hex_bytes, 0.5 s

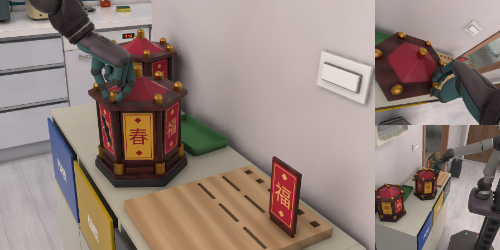R -148 324 855, 0 100 0, 100 0 1, 11, tips 16 29 124, 23 56 125, 6 54 125, -10 43 56, -22 41 51. Base. Camera 1450, 1 42 91, 100 -2 0

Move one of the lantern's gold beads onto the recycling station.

8D37B96808017FC7C6FFF7E67DB80A80A82580B806817810800800800800800800800800800
